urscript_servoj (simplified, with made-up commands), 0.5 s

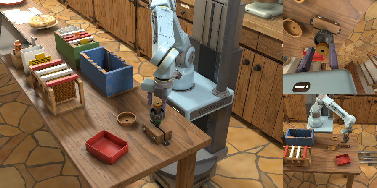R joints -22 32 32 85 -40 81 3, 457 367 968, 0 0 -100, -52 86 0, 42. Torso joints 408. Base. Camera 1088 1165 1657, -47 -70 -53, -83 56 0
servoj([-0.3903, 0.5543, 0.5543, 1.4850, -0.7066, 1.4085, 0.0478])
rq_move(105)
set_torso([0.408])
set_base([0.000, 0.000, 0.0000])

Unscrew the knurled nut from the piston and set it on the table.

servoj([-0.5205, 0.5603, 0.3199, 1.4148, -0.5881, 1.4278, 1.0315])
